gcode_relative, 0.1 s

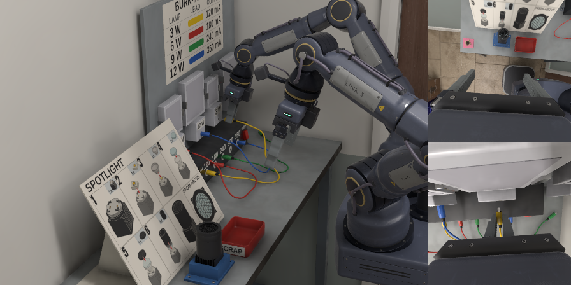R 610 -298 130, 26 0 -97, 1 -100 0, 12. L 236 343 341, 30 -1 -96, 0 -100 0, 110. Base. Camera -178 1613 926, 37 -84 -39, -92 -40 -2

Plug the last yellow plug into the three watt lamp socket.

T1 G91 G1 X1.3 Y0.6 Z-0.4 A0.0 B0.0 C0.0 S0.0
